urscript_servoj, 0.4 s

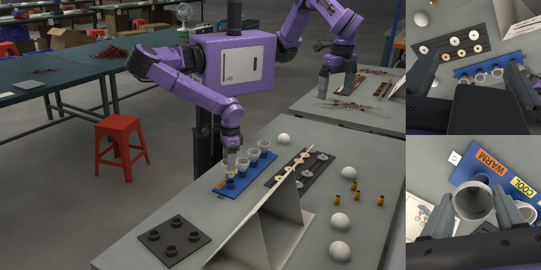R joints 112 48 44 129 -77 -69 19, 369 -182 126, 0 0 -100, -97 23 -1, 54. L joints 147 -7 19 71 22 -91 48, 559 88 417, 0 0 -100, 0 -100 0, 94. Torso joints 836. Base. Camera 1333 -717 770, -82 37 -43, 41 91 -1
servoj([1.9629, 0.8452, 0.7716, 2.2437, -1.3514, -1.2065, 0.3230]) # right
rq_move(109) # right
servoj([2.5711, -0.1150, 0.3343, 1.2420, 0.3785, -1.5811, 0.8322]) # left
rq_move(0) # left
set_torso([0.836])
set_base([0.000, 0.000, 0.0000])

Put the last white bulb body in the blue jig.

servoj([1.9580, 0.8013, 0.7790, 2.2683, -1.3630, -1.1902, 0.3834]) # right
rq_move(123) # right
servoj([2.5716, -0.1144, 0.3344, 1.2430, 0.3784, -1.5802, 0.8318]) # left
set_base([0.000, 0.000, 0.0003])
